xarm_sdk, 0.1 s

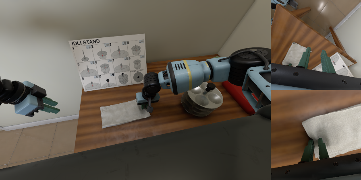R 427 -123 13, 0 8 -100, -2 100 8, 14. L 418 271 173, 11 -24 -97, 91 41 1, 29. Base. Camera 155 -15 563, 58 -12 -80, -20 -98 0
right.set_servo_cartesian([426.5, -122.8, 13.3, 175.6, 0.2, -178.9])
right.set_gripper_position(112)
left.set_servo_cartesian([418.2, 270.8, 172.9, 179.5, 15.2, 114.2])
left.set_gripper_position(226)
base.move(0.0, 0.0, 0.0)

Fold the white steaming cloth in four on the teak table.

right.set_servo_cartesian([426.0, -117.9, 11.3, 175.2, 0.2, -178.9])
right.set_gripper_position(76)
left.set_servo_cartesian([418.7, 270.7, 173.0, 179.5, 15.2, 114.2])
